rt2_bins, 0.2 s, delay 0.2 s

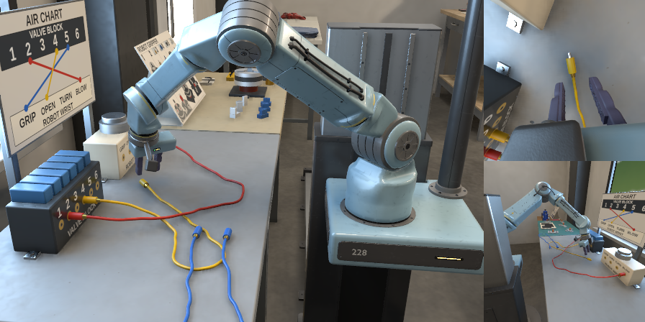R 39 -559 59, -24 -21 -95, -66 76 0, 35. Camera 1095 -186 524, -92 -11 -38, -12 99 0

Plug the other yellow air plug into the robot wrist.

0 122 125 116 128 128 127 153
